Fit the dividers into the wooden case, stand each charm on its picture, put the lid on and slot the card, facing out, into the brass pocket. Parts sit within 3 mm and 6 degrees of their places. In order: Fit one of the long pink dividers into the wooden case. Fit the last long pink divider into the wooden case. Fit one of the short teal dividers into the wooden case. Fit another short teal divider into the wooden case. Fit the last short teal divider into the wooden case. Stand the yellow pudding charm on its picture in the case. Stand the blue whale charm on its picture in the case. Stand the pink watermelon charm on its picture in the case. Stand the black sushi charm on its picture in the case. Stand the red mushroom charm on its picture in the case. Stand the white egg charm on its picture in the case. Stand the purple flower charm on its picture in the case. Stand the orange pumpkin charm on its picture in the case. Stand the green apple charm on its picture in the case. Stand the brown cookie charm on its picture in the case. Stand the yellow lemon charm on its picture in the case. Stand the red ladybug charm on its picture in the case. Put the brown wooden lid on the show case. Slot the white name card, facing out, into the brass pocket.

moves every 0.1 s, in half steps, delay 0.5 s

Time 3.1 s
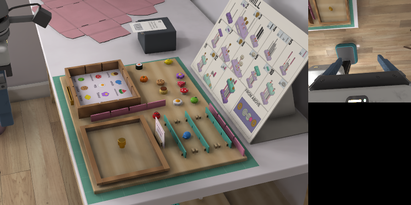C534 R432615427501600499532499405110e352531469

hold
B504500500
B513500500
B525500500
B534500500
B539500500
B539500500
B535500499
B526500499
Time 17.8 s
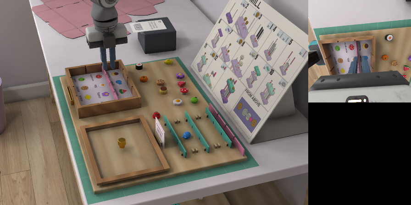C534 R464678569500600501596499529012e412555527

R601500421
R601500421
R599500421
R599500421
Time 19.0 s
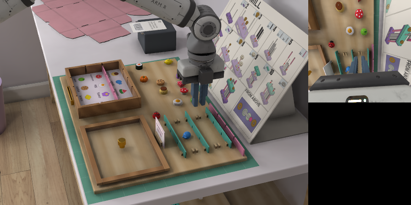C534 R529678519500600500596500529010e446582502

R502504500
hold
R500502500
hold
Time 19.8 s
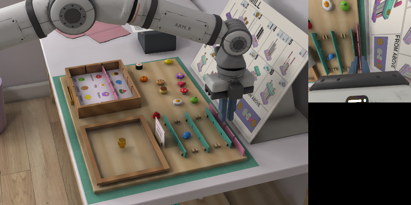C534 R543681508500600500596500529010e454599497

R504528496
R502528500
R500520500
R500510500
R500502500
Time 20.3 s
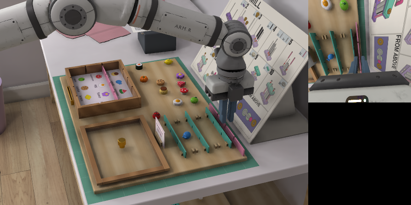C534 R543683508500600500596500529010e454600497

R498500500
R498500500500500500490
hold
hold
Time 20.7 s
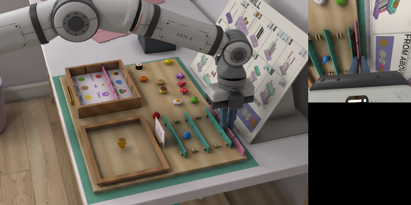C534 R544688507500600500596500529010e455603497

hold
hold
hold
R500484500
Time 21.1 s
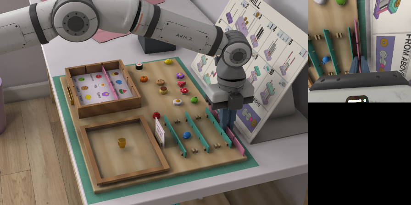C534 R543688507500600500596500529005e455603497

R500464500
R492440504
R482430510
R456448523
R430476537498500500500
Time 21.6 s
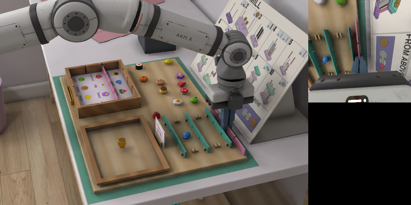C534 R543688507500600500596500529003e455603497

R409492547
R399496553498500500500
R395498553
R393500553498500502500
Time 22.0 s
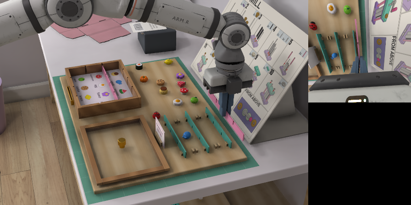C534 R541676509501600500596499529003e452595497

R393500553498500502500
R395500553498500500500
R395498553498500500500
R395498553498500502500
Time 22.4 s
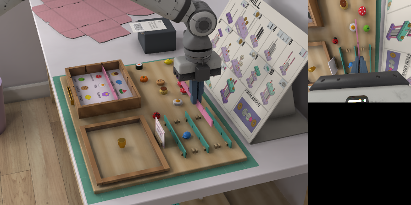C534 R521674519501600499596499529003e441575502

R397498555498500502500
R397500555498500500500
R395500553498500500500
R395498553
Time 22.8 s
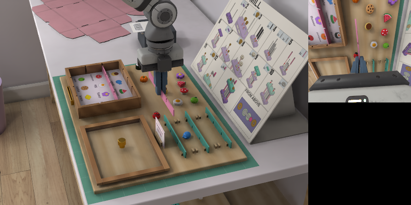C534 R498674530502600497596499529003e429561508

R403498551
R413500545498500500500
R438500531
R464500518
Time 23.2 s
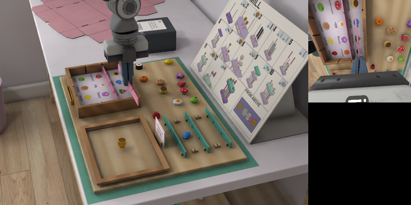C534 R475674542502600496596499529003e417552514

R486506508
R496510502
R500510500
R502508500
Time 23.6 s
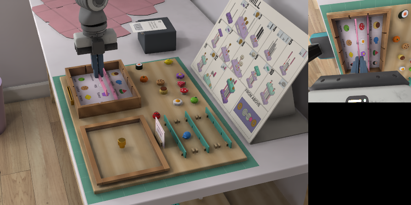C534 R455674552502600494596499529003e405546519

hold
R500502500
hold
hold
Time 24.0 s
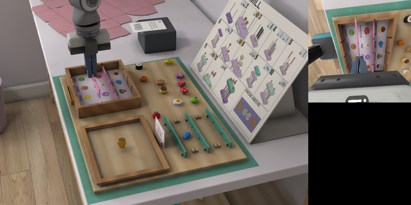C534 R452675554502600495596500529003e404546520

hold
R500502498500500500504
R500508498
R500510498
R498506500
R496502500500500498500
R494502498
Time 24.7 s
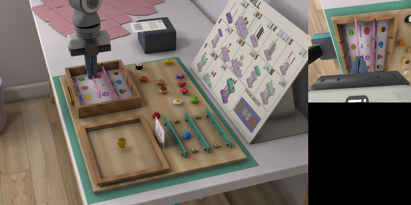C534 R452677554502600495596500529003e404547521

R494504498
R496504500
R496502500
R498502500
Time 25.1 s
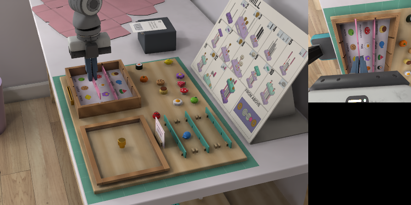C534 R452678553502600495596500529003e405547521

R500504500502498502500
R500506502504500502500
R502504504504502502500
R502502504504500500500
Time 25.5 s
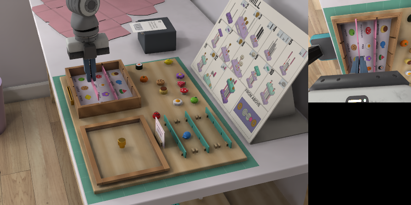C534 R451679553503600495596499529003e405547521

R502502502504500500500
R502500502504498502500
R504500504504496502500
R504502504504496500500
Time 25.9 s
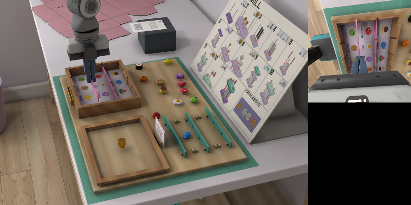C534 R451680554502600497596499528003e405547521

hold
R502502502502498500500
R502502502504498500500
R500502502504500500500
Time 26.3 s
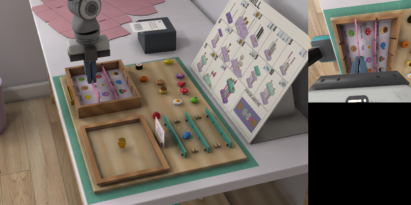C534 R452680554501600499596499529003e406548521

R498502500502502500500
R496504500500502500500
R496506500498502500500
R498506500
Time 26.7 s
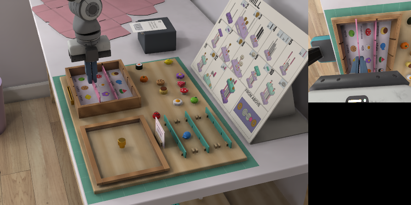C534 R452680554500600500595500530003e406548521

R500506498500500500500
hold
hold
R500500500500500500490
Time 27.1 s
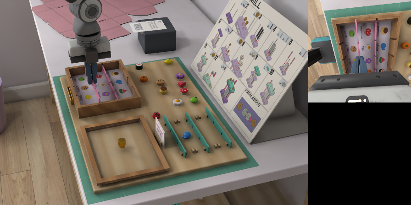C534 R452681554500600502596499530003e407548521

R500502500
R500508500
R500510500
R500512500
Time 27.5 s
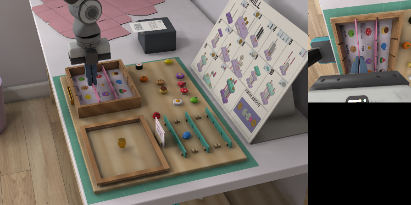C534 R452682554501600501596499529003e407548521

R500512500
R500510500
R500510500
R500510498
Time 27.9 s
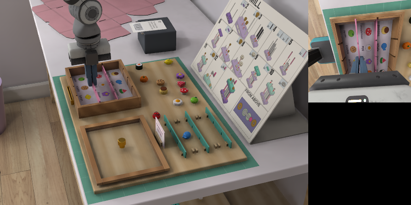C534 R452683554501600501596499529003e408549521

hold
R500504500500500500510
hold
hold
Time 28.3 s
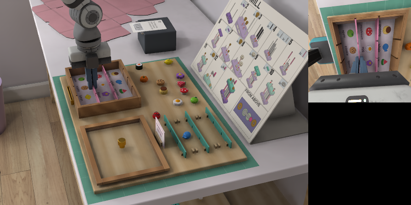C534 R452685554501600501596499529003e409550522

R500502500
hold
hold
hold
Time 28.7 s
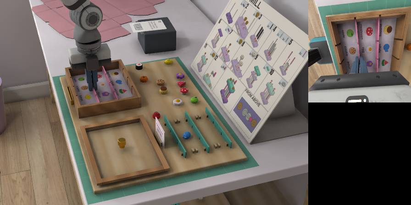C534 R452686554501600501596499529003e410551523

hold
hold
hold
R500484500
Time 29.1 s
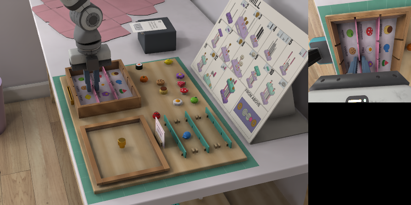C534 R452687554501600501596499529013e410551523

R500466500
R500446498
R504438496
R516456482
